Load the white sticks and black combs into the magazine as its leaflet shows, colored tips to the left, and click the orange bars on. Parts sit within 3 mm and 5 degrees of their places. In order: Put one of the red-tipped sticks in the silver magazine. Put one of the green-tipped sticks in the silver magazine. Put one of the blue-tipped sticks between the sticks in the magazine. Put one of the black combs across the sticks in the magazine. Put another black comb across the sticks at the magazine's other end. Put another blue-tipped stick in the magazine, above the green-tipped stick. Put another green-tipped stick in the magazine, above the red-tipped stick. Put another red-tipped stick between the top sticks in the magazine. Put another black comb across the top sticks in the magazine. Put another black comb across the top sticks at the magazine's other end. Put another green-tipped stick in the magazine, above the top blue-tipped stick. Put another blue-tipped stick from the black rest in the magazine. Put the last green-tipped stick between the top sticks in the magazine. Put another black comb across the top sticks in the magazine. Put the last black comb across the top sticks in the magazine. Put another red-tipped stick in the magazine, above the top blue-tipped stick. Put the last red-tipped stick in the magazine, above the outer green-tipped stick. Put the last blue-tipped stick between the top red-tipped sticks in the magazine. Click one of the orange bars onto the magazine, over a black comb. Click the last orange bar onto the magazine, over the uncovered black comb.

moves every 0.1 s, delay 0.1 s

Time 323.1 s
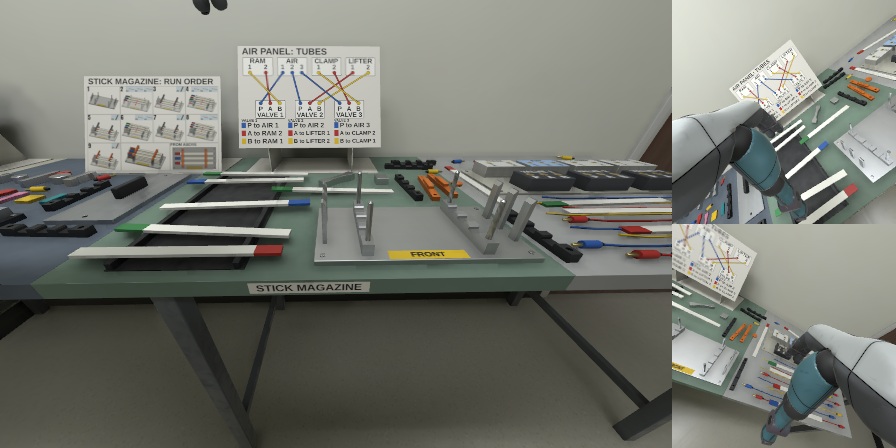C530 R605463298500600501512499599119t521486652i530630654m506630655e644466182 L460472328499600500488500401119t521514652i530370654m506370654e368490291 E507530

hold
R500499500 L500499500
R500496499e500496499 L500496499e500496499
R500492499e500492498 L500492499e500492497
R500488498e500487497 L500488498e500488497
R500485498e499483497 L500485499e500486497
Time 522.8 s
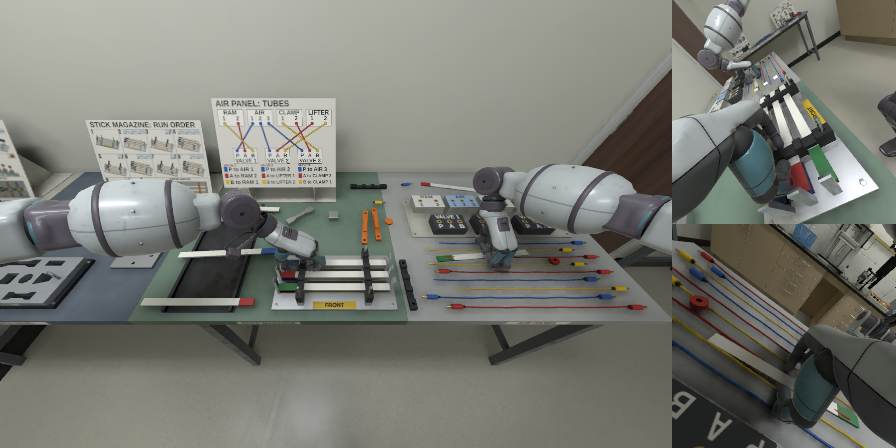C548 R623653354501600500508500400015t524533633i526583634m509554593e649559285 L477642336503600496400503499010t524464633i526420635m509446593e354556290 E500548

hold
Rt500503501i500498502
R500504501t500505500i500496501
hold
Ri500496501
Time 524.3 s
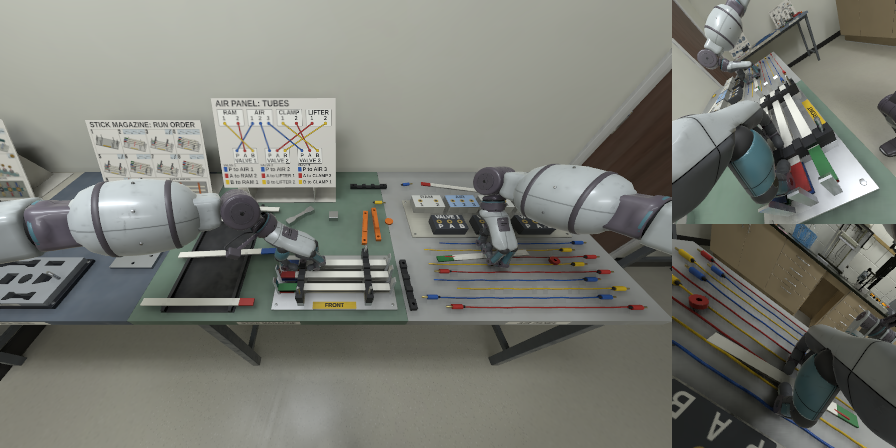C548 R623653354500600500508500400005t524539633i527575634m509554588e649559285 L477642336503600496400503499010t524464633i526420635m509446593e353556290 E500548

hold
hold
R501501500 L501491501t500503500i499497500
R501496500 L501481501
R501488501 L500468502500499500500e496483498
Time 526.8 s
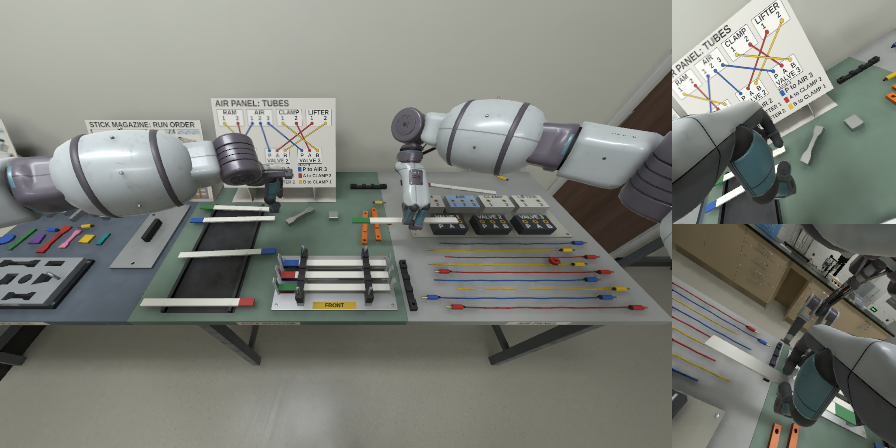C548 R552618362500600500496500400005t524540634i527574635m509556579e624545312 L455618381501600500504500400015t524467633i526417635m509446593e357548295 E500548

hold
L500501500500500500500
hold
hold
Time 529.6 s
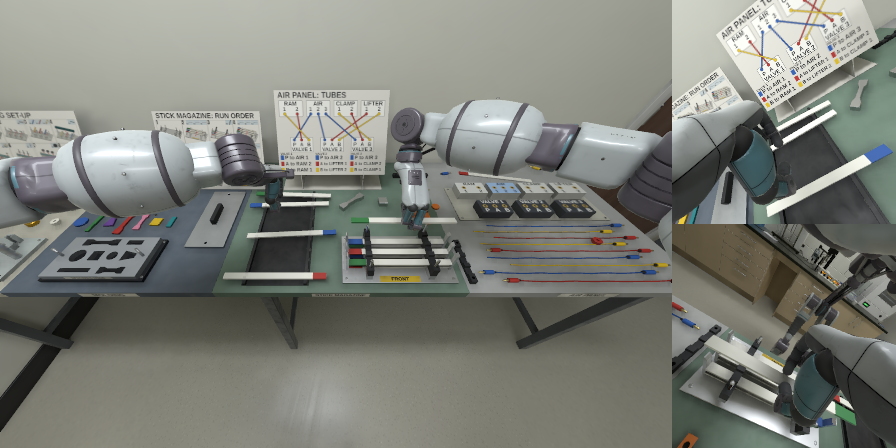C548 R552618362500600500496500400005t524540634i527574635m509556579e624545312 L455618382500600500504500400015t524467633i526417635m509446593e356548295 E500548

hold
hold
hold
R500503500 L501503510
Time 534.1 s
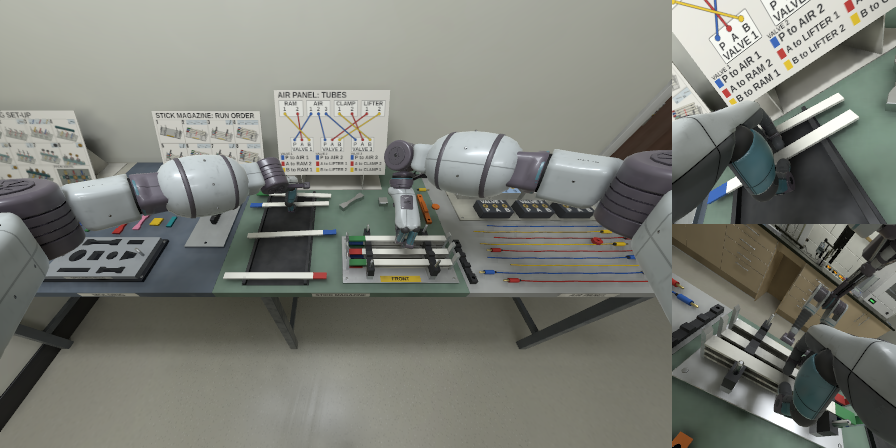C548 R551638361500600500497500400005t524540634i527574635m509556579e622554313 L459650412500600500503500400007t524462633i526423635m509446593e376563311 E500548

Lt500503500i499500500
Rt503508497m500500499 Lt500500499i500501499m500500499
Lt501496498i501503498m500500496
Lt500492497i501507497
Lm500500496
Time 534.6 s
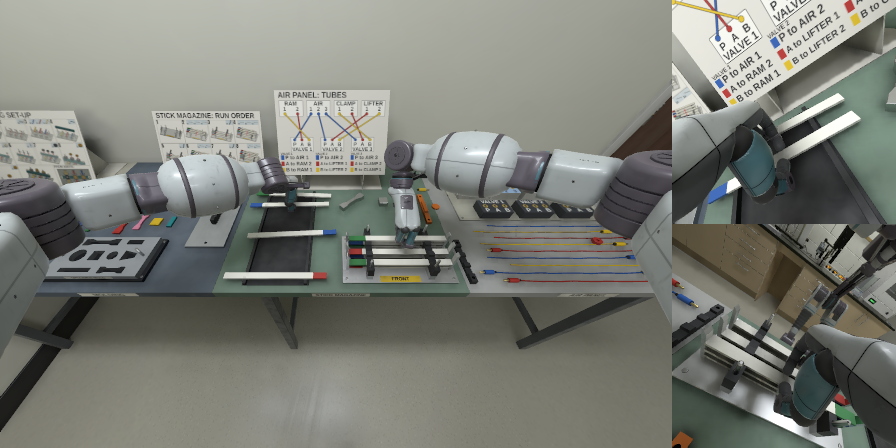C548 R551638361500600500497500400005t525540634i527574635m509556579e622554313 L459650412500600500503500400005t524462632i527426635m509446590e376563311 E500548

Lm500500496
Lt501494498i501507498m500500496
Lm500500496
Lm500500496
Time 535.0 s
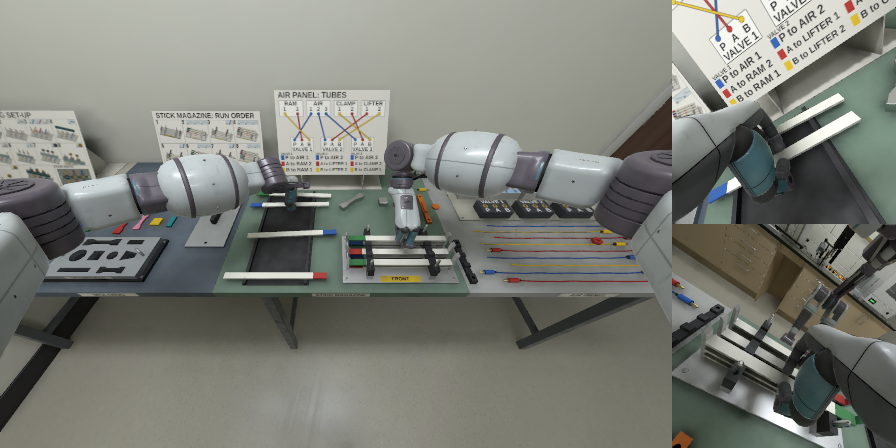C548 R551638361500600500497500400005t525540634i527574635m509556578e622554313 L459650412500600500503500400005t524461633i527426635m509446585e376563311 E500548

Rt501506498i500494498
Rt500502499i500498499 Lt501493498i501507497m500500496
Rt500499500i500501500
hold
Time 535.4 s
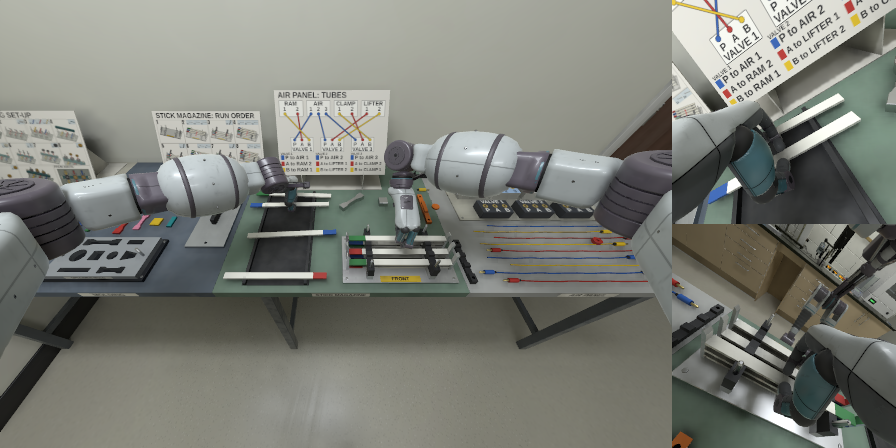C548 R551638361500600500497500400005t525539634i527574636m509556578e622554313 L459649412500600500503500400005t524461633i527427635m509446581e376563311 E500548

Rt500498500i500501500 Lm500498498
Ri500502500
Rt500496500i499505500m500499506
Rt500498500m500500507
Rm500500507
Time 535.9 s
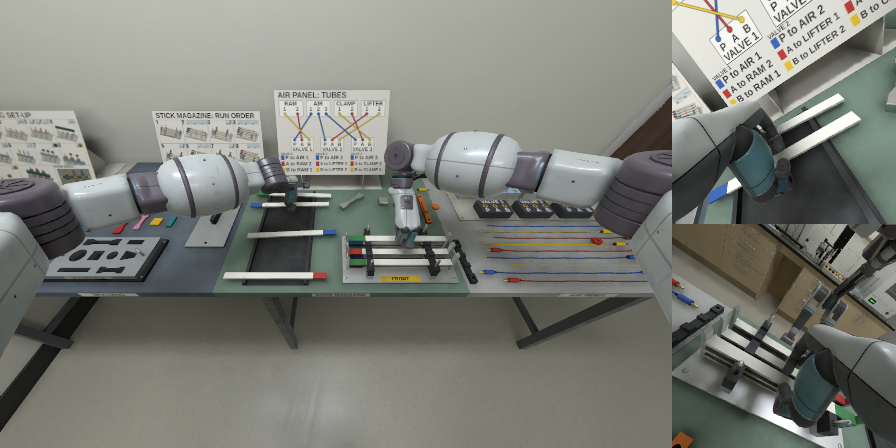C548 R551638361500600500497500400009t524537634i527577635m509555580e622554313 L459649412500600500503500400006t524461633i527426635m509444578e376563311 E500548

Rm500500507
Rm500499506
Rm500499505
Rm500500503
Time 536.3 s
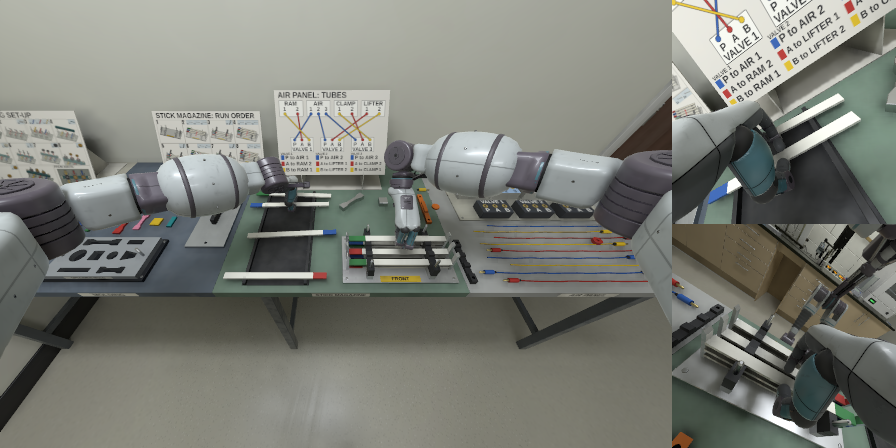C548 R551638361500600500497500400011t524536634i526580636m509555590e622554313 L459649412500600500503500400006t524461633i527426635m509444578e376563311 E500548

hold
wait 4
R500499500
R500492500
R500482500500501500500
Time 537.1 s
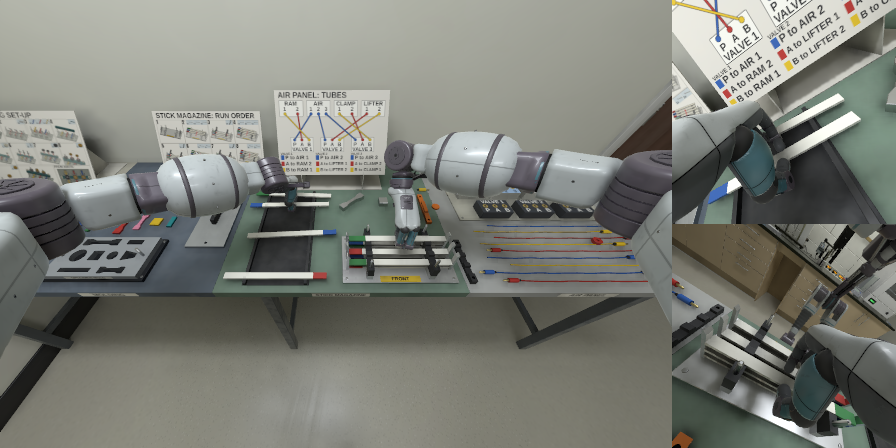C548 R551637361500600500497500400011t524536634i526580636m509554593e622554313 L459649412500600500503500400006t524461633i527427635m509444578e376563311 E500548

R502473500500503500500 L500498500
R506470499500506500500e511484494 L500494500
R514475497499512500500 L500484500500501501500
R523483495499519500500 L501474500e497485501
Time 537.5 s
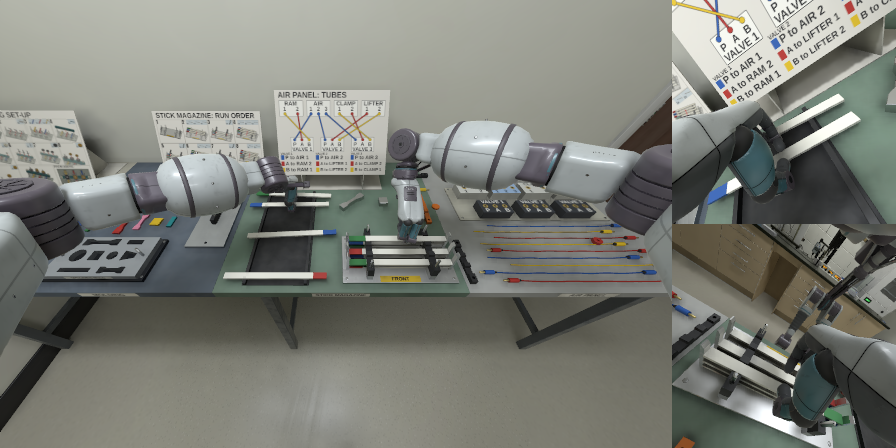C548 R552628360500600501493500400011t524536634i526580636m509554593e625550311 L459649412500600500503500400006t524461633i527427636m509444578e376563310 E500548

R531492494499525500500 L504464497500500501500e496480501
R535497493500529500500 L509456494e497478502
R536499492500531500500 L518452487500500501500e498477503
R536498491500531500500 L527452481
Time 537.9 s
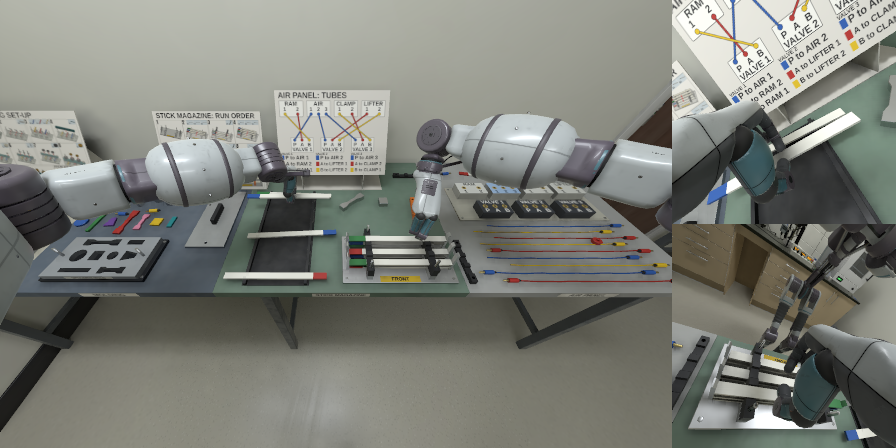C548 R563624358500600500462500408011t524536634i526580636m509554593e636548302 L461636411499600500503500400006t524461633i527427636m509444578e375556311 E500548

R536497492500531500500 L537459473
R537496492500531501500 L544469468499499501500
R537496493500531501500e532494454 L550482464e520493515
R536496492500531501500e530493454 L554492461e525496517
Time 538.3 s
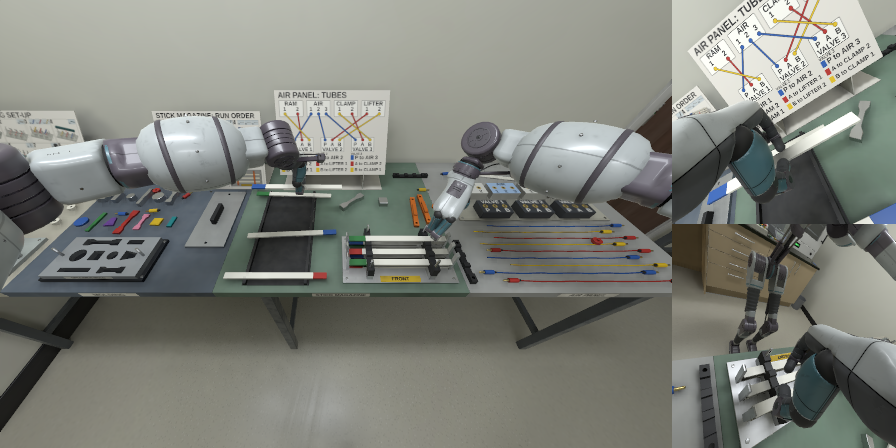C548 R577623355501600500426500432011t524536634i526580636m509554593e651547285 L474619402499600501503501400006t524461633i527427636m509444578e377550313 E500548

R536496492500531500500e527493453 L557498459e529500519
R536497492500531500500e525495451 L557500458e533504520
R536496492501531500500 L557500458499499500500e538505521
R536496492501531500500 L556499458e539505520
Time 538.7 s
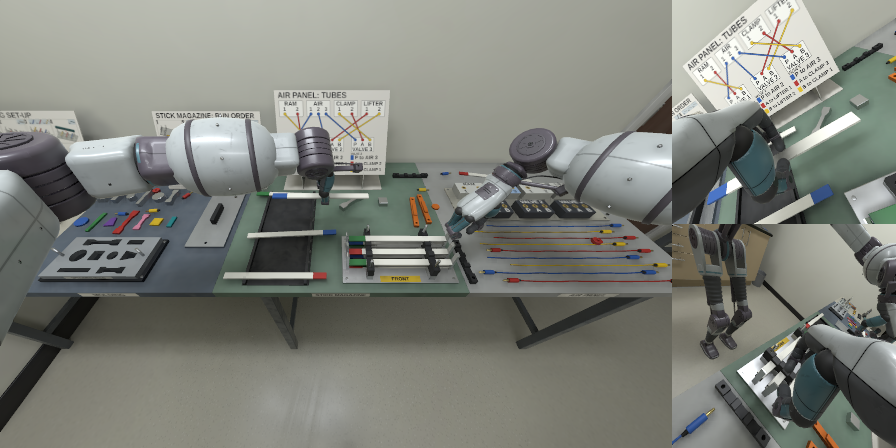C548 R592621352500600499405500470011t524536634i526580636m509554593e661545266 L495617385498600501504501400006t524461633i527427636m509444578e387550320 E500548

R536497492500531500500 L556500458e544506520
R536496492500531500500 L556500459e547506519
R536496492501531500500 L557501458e553506519
R536496492501531500500 L556501458499499501500e555507517
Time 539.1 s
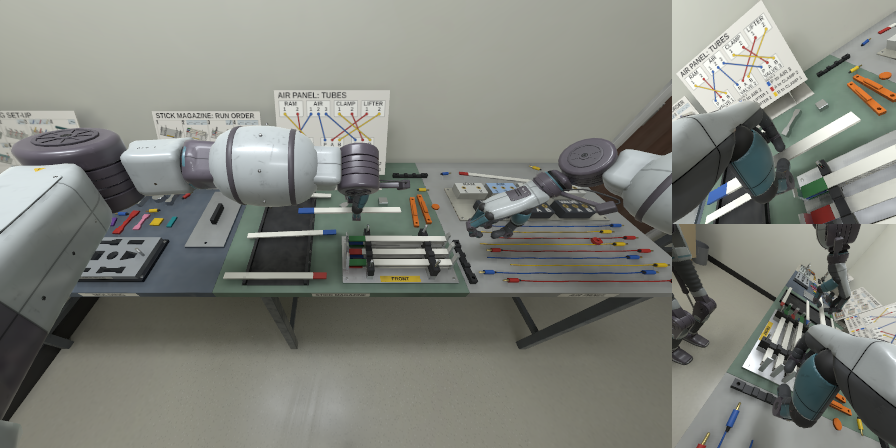C548 R606620349500600499401501513011t524536634i526580636m509554593e668542248 L517617369498600500505501400006t524461633i527427636m509444578e404552328 E500548

R536496492501531500500 L556500458e558508515
R536495492501531500500 L555500460e558508511
R536496492501531500500 L549504464e554509508
R536495492501531499500 L540507470e546509504
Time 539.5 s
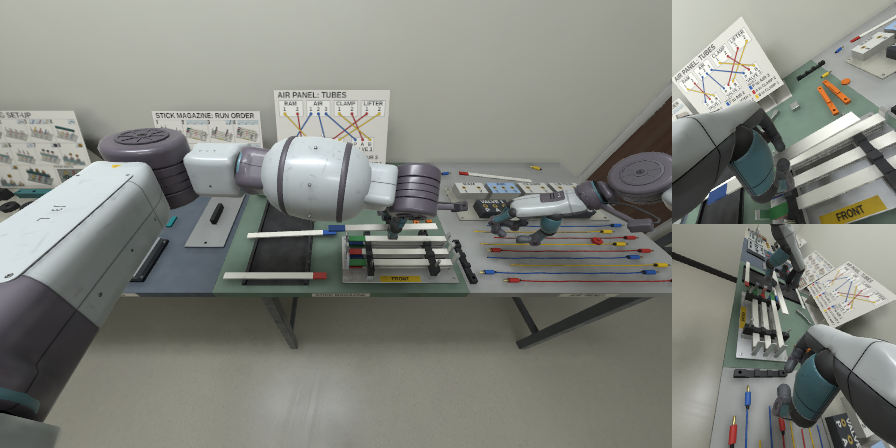C548 R620618346500600499416500554011t524536634i526580636m509554593e672540229 L539617352498600500506500400006t524461633i527427636m509444578e426555334 E500548

R535497492500531499500 L526512479e531511502
R535495492500530499500 L515511489e518508500
R535496492500530499500 L505508496
R535495493501531499500
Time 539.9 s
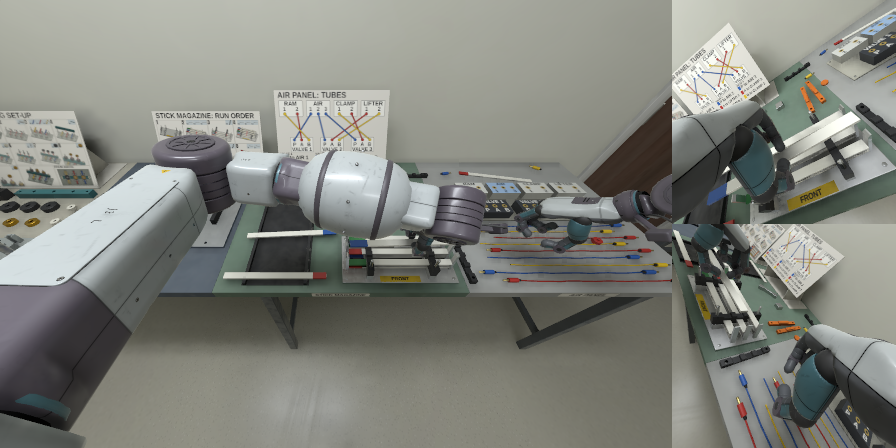C548 R635616342500600499446501584011t524536634i526580636m509554593e672539214 L551621342497600500506500400006t524461633i527427636m509444578e440559335 E500548

R534497492501530499500
R532497493500528499500
R527497495500523499500
R520498496500517499500
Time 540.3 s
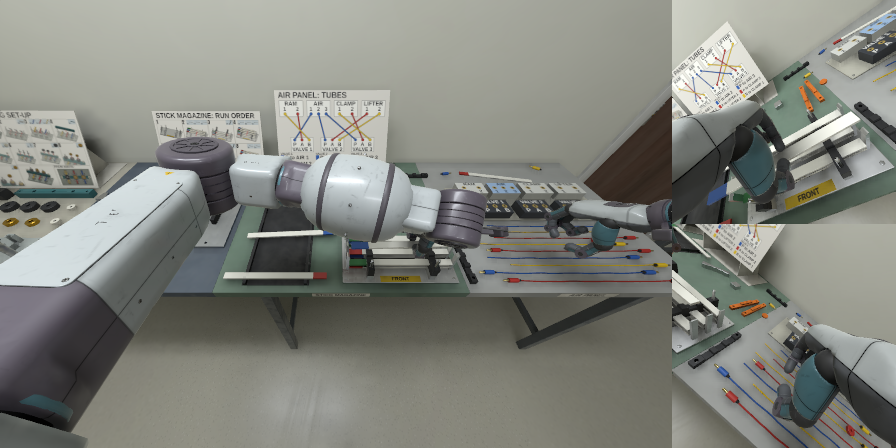C548 R648615339499600500484500599011t524536634i526580636m509554593e672537204 L552622342497600500505500400006t524461633i527427636m509444578e441559335 E500548

R510500498500509499500 L500501501500499500500
hold
L500500500
R500500500500500499500
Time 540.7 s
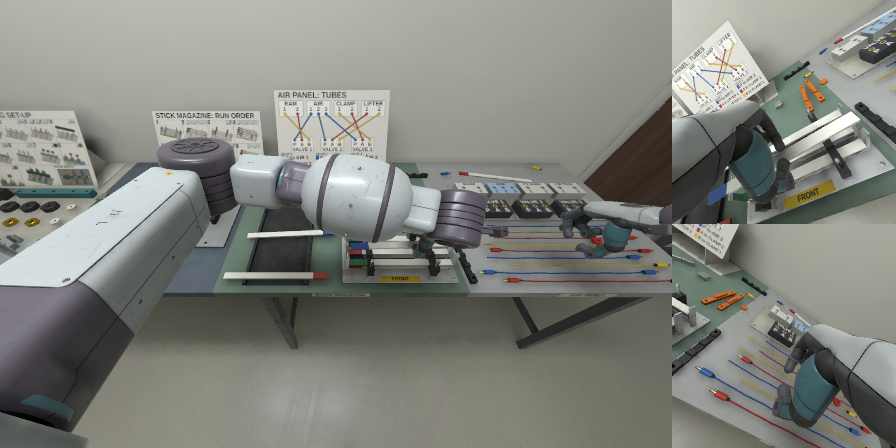C548 R654614338499600500500500600011t524536634i526580636m509554593e672536201 L552622342497600500506500400006t524461633i527427636m509444578e441560335 E500548

hold
hold
hold
L500503500500501499500
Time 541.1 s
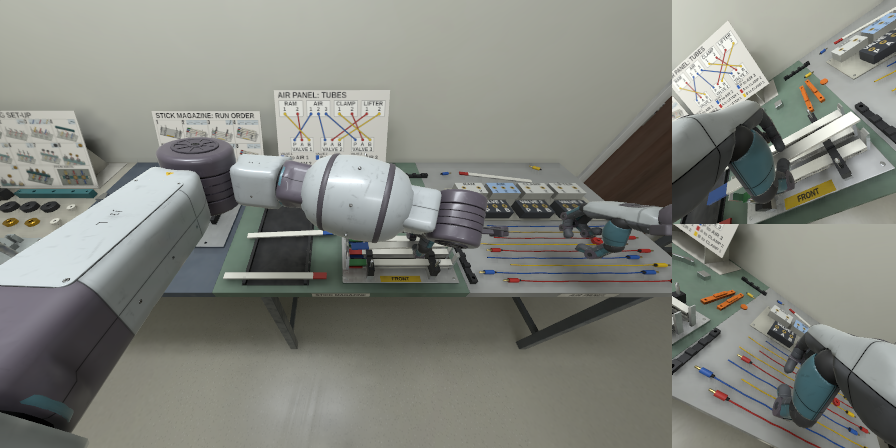C548 R654614338500600500500500600011t524536634i526580636m509554593e672536201 L552622342497600500506500400006t524461633i527427636m509444578e441560335 E500548

L500506500500502499500
L499510499500503498500
L499512499500504498500
L499515500500504498500
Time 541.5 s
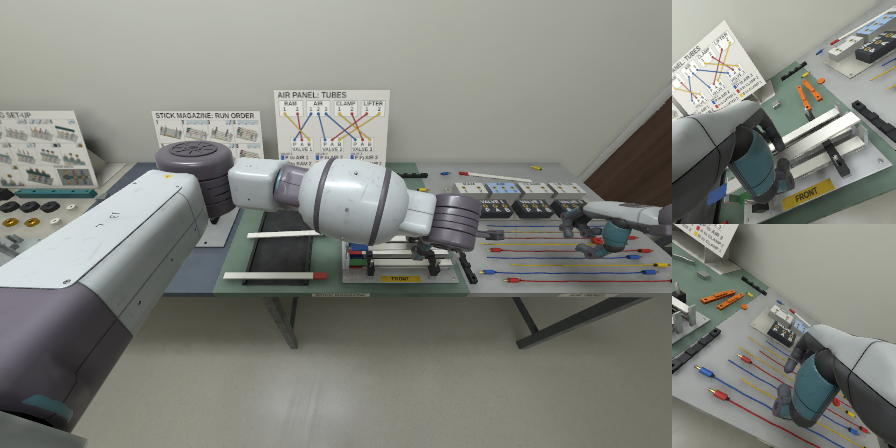C548 R654614338500600500500500600011t524536634i526580636m509554593e672536201 L552625342499600500503500400006t524461633i527427636m509444578e439561334 E500548

L500516501500503498500e493507498
L500519500500502498500e496508498
L500520500e498509498
L500520499e499511497
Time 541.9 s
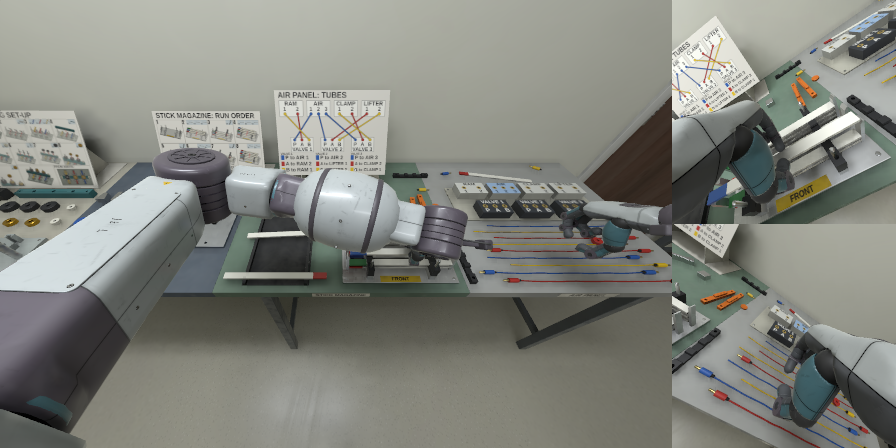C548 R654614338500600500500500600011t524536634i526580636m509554593e672536201 L552633342501600500499500400006t524461633i527427636m509444578e437565333 E500548

L500517500e500509497
L500514499
L500511500
hold
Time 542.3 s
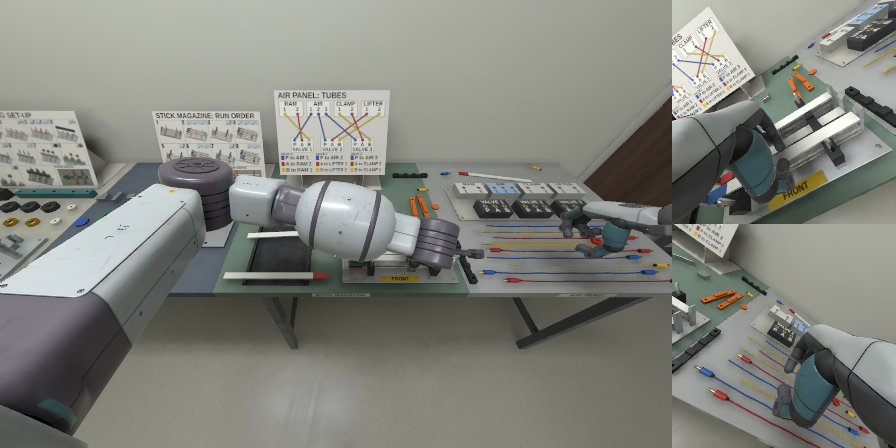C548 R654614338500600500500500600011t524536634i526580636m509554593e672536202 L552638342501600500499500400006t524461633i527427636m509444578e437568332 E500548

hold
hold
hold
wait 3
R495501510t500498500i500502500 Lt500497499i501504498
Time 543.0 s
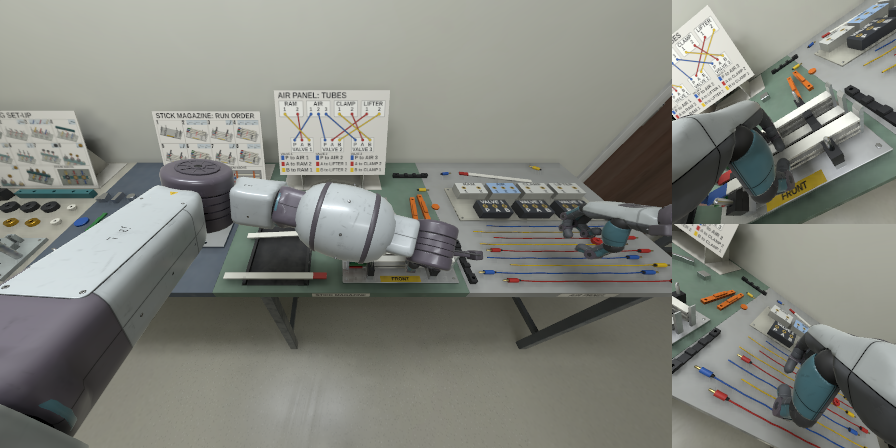C548 R654614338500600500500500600011t524536634i526580636m509554593e672536202 L552639342502600500499500400006t524461633i527427636m509444578e437569332 E500548

R488503523 Lt499500500i500501500
R480504539 Lt500501500i500499500
R475506549
R472506556 Lt500502500i500498500
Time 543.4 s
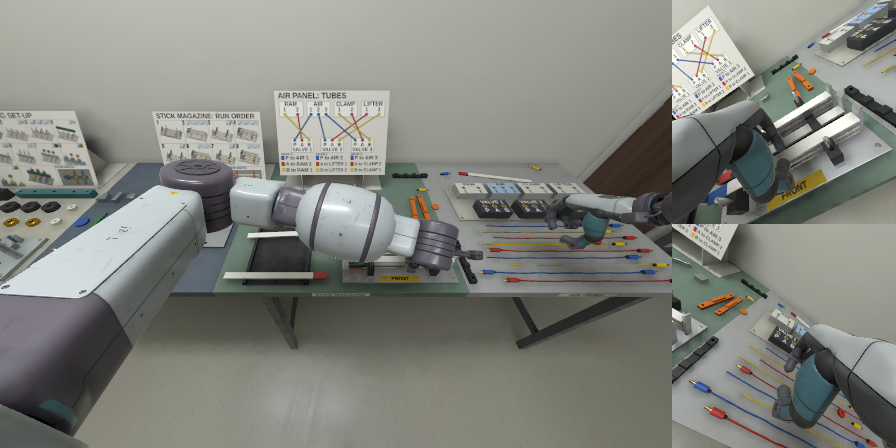C548 R648615349500600500500500600014t524534634i526582636m509555593e672538210 L552639342502600500499500400007t524462634i527426636m509444578e437569333 E500548

R470506558 Lt500502500i500498500
R469505558 Lt500505501i499496500
R469505558e489507563 Lt500503500i499495500m500501503
R469506559e485506564 Lt500501500m500502508
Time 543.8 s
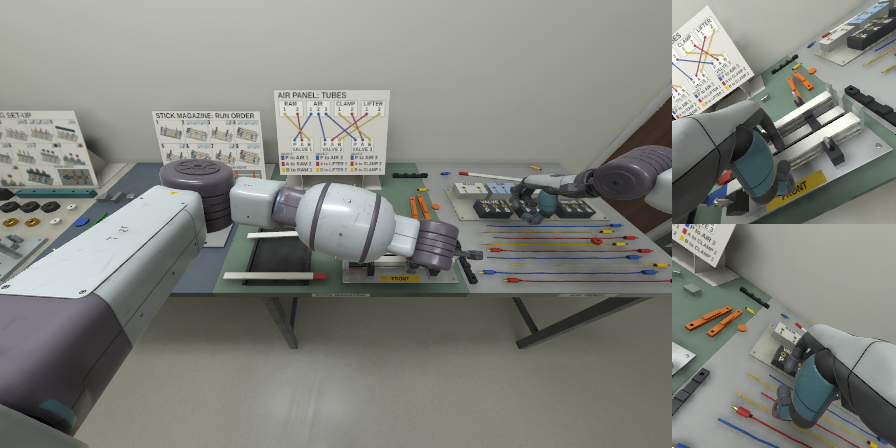C548 R637618372500600499500501600014t524534634i526582636m509555593e671542235 L552639342502600500499500400012t524465634i526423636m509444578e437569332 E500548

R470505560e482504562 L500499500t500498499m500502509
R469507559e478506562 L500491500m500501509
R470506558 L499482500m500500506
R470505558 L497469503500502500500m500499504
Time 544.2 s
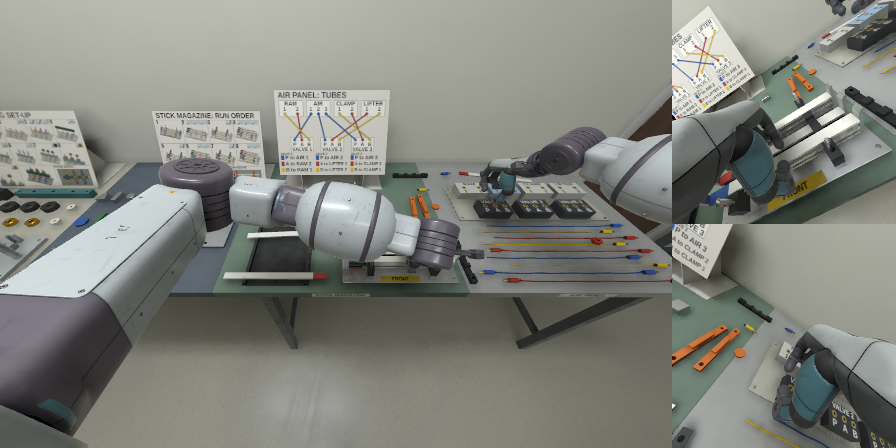C548 R624620395500600499500501600014t524534634i526582636m509555593e664544260 L552637342502600500499500400011t524464633i526420636m509446589e437568332 E500548

R470505558 L492463507500504500500m500499502e487476504
R470506559 L482462516500508500500m500500502e471469503
R469506560 L471467526500513500500e455469498
R469506560 L460476536500519500500e439475491
